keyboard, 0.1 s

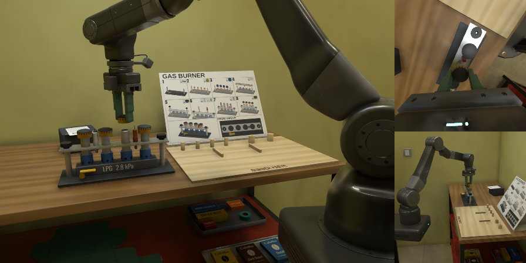R -205 159 822, 0 100 0, 74 0 -67, 38. Base. Camera 325, 0 24 97, 100 1 0

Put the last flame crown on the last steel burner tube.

> f7 x37
